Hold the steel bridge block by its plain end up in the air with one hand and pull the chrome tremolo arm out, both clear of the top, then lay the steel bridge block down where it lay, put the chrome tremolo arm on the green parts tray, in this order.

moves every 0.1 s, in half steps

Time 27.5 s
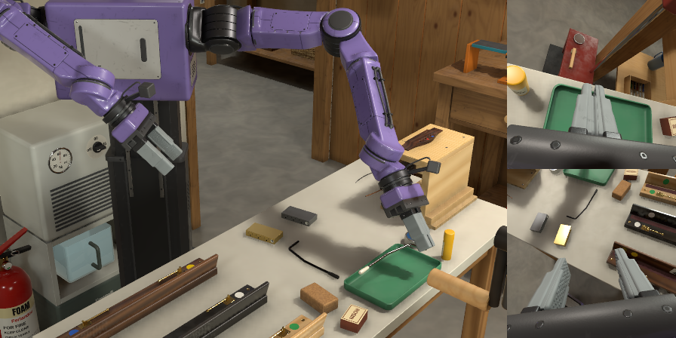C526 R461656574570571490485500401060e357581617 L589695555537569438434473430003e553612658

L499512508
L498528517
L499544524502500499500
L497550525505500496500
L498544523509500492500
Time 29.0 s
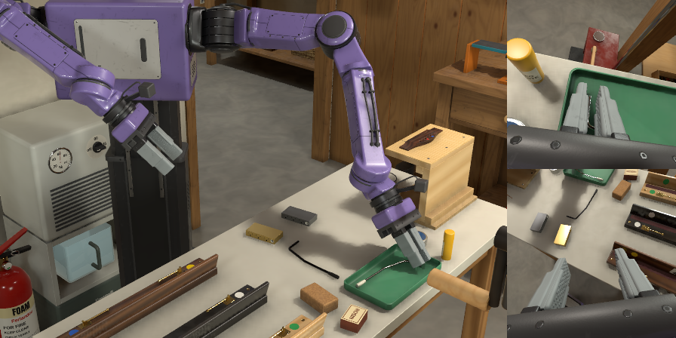C526 R461656574570571490485500401060e357581617 L589707560547572449432493427014e550611649

L500488500
L500472500
L497452503
L495436509500500500527e516490551
L486434514e520508572
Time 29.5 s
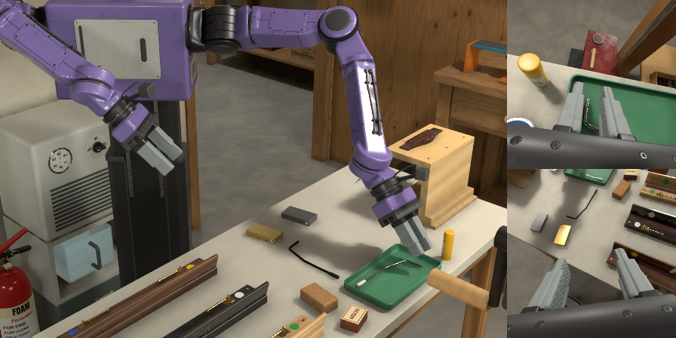C526 R461656574570571490485500401060e357581617 L589700560547572449432493427038e552610654

L471444515500502500500e511482548
L468450521e499446524
L467444526500500500521e486406501
R499500498 L468432536e472378497
L467428542502498499507e463376496
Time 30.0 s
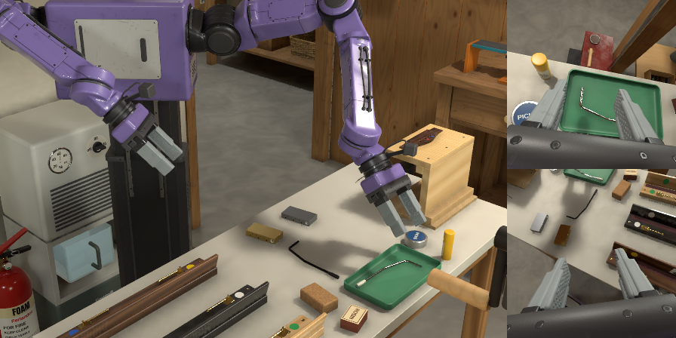C526 R461656574570571490485500401060e357581617 L581688565546572448431492428070e551599659

L473440540e461392493
L483458529e467424491
Le478456492
hold
hold
